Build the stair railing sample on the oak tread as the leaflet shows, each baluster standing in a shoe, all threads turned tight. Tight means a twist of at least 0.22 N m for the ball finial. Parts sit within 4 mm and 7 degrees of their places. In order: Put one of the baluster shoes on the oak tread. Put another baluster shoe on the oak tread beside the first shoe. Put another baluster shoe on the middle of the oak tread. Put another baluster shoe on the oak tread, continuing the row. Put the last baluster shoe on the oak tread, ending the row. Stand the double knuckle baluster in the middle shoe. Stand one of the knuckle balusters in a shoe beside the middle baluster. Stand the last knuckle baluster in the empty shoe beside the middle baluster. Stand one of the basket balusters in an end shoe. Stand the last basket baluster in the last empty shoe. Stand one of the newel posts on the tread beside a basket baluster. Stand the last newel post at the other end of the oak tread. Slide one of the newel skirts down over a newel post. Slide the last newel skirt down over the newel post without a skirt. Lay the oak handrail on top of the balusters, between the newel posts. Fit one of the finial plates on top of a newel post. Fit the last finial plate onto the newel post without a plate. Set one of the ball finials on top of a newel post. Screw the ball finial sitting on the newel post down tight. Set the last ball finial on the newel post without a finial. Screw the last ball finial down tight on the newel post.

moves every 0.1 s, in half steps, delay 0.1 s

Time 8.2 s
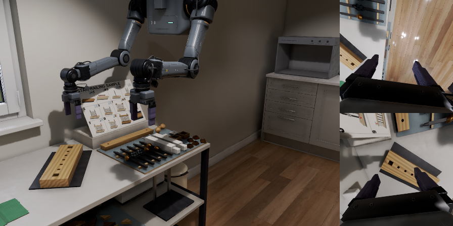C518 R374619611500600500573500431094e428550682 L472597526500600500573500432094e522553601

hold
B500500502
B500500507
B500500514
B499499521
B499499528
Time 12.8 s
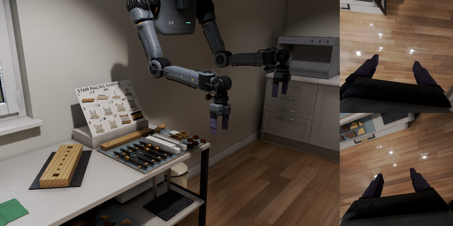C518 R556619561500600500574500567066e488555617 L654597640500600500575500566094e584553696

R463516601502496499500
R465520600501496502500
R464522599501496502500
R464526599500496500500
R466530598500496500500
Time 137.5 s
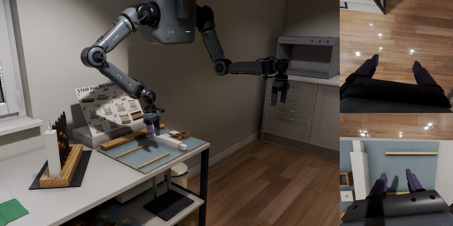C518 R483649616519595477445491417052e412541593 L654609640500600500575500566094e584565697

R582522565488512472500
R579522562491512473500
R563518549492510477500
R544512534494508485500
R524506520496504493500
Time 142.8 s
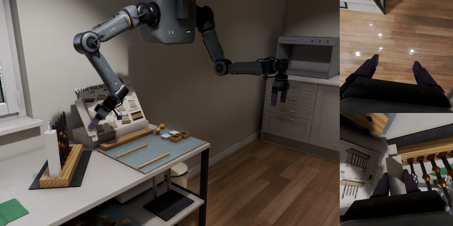C518 R392634618432573499505504400040e407524583 L654609640500600500575500566094e584565696

R407502483492492531500
R403508485494494522500
R424516487497496513500
R459520492
R485516498
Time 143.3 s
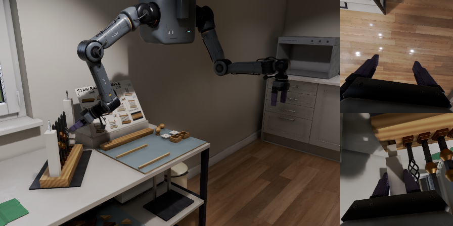C518 R368636614417555491511500401040e409532587 L654609640500600500575500566094e584565696

R492508500
hold
hold
hold
R500504500
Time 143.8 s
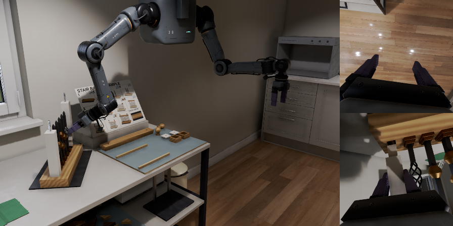C518 R366639614417555491511500401040e409533588 L654609640500600500575500566094e584565696

R500510500
R500512500
R500510500
R498510499
R500510500
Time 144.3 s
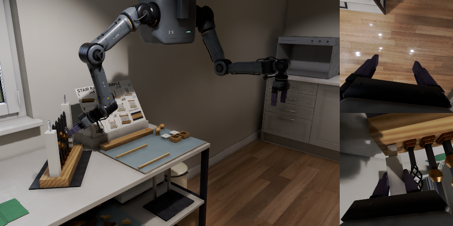C518 R366642614417555491511500401040e410535588 L654609640500600500575500566094e584565696

R500506500
hold
hold
hold
R502514499
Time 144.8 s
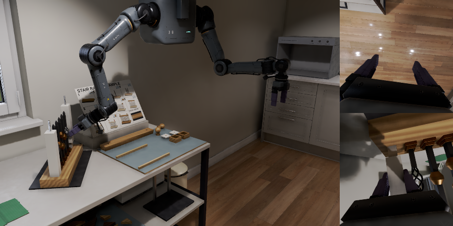C518 R366643614417555491511500401040e411536589 L654609640500600500575500566094e584565696

R502530499
R500536500
R500532500
R500522500
R500512500500500500510
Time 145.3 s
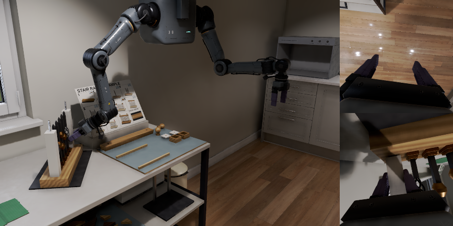C518 R366651614417555491511500401040e414541591 L654609640500600500575500566094e584565696

R500504500498500501508
hold
hold
hold
hold
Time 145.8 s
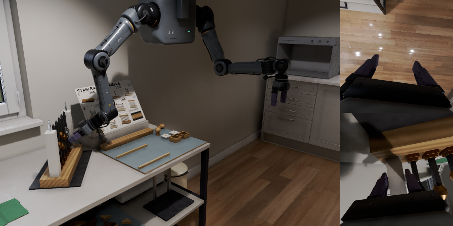C518 R366652614417554490511499401048e415543592 L654609640500600500575500566094e584565696

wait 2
R521486503
R543472505
R567462509499504498500
R579456518497508497500
R578466529492516492500
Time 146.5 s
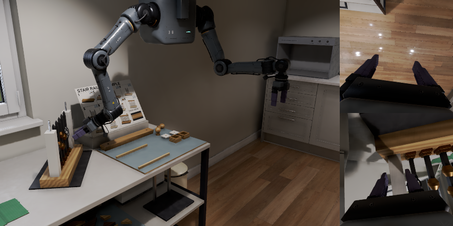C518 R374646615417555491510499400048e414541590 L654609640500600500575500566094e584565696

R570480539487524489518
R559490544486530487500
R556498545486532487500
R553500542486532487500
R554500541486530487500
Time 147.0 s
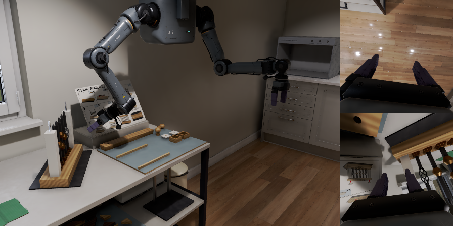C518 R394641626423564504484487402048e414540589 L654609640500600500575500566094e584565696

R554500539486532487500
R554502539488532487500
R555502537488532487500
R557502535489532489500
R558504532489532489500
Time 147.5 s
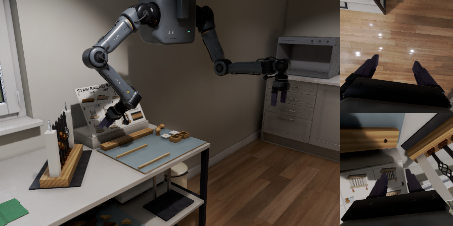C518 R408641636434574516456480412057e413539590 L654609640500600500575500566094e584565696

R560504532491534488500
R560504532491534488500
R562504529491534490500
R564504529493534489500
R564506524493534489500
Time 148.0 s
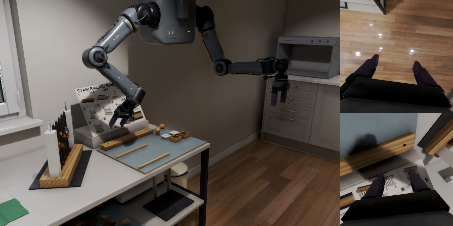C518 R424642644449582527429478433066e413540591 L654609640500600500575500566094e584565696

R564506522494534491500
R564508522495536491500
R565508520495536491500
R565508518495534491500
R567508517497534490500
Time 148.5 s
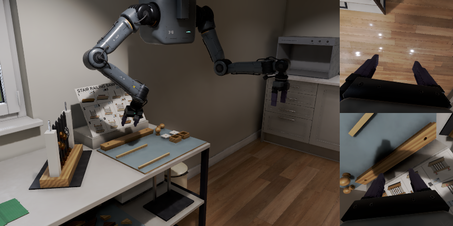C518 R444644651469588537408482465066e413542593 L654609640500600500575500566094e584565696

R568508515497536490500
R567510511500536492500
R567510511500536492500
R569512509500536492500
R569512509502536491500
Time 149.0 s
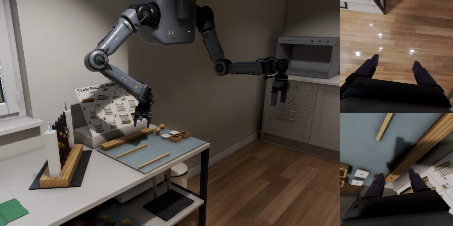C518 R461647654487590542401489494066e413544595 L654609640500600500575500566094e584565696

R569512504502534491500
R569512502502534493500
R571512502504536493500
R568512500506536492500e507512511
R568512498506536492500
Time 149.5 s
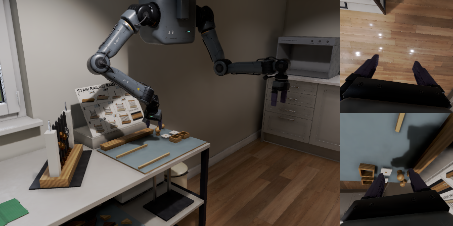C518 R480650655508589545404495528066e415548599 L654609640500600500575500566094e584565696

R569514496506536492500
R570514498506534492500
R567514495504534493500
R559510495504530493500
R545508496505522495500
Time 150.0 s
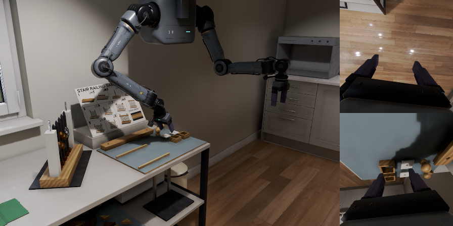C518 R501654654531585543420499560066e418555605 L654609640500600500575500566094e584565697

R528506497503514495500
R514504498501508498500
R504500499
hold
hold
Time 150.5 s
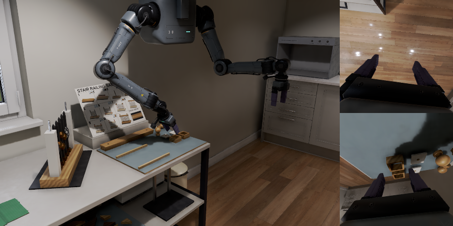C518 R506655653538583542426500567066e419556607 L654609640500600500575500566094e584565696

hold
R500516500
R498534501
R499550502
R498556501498500501500
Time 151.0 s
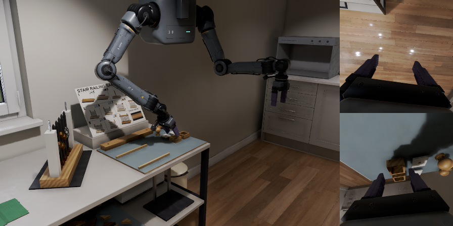C518 R506662654538583542426500567066e422558609 L654609640500600500575500566094e584565697

R500548500
R500536500
R498520499
hold
hold
